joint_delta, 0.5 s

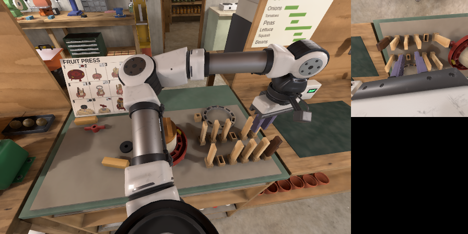R joints -10 107 75 112 68 97 65, 519 -324 1105, 0 0 -100, -17 99 0, 28. Torso joints 677. Base. Camera 250 -11 1469, 69 -10 -72, -14 -99 0

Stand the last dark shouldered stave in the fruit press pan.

R675465592356575468590500 B500500500
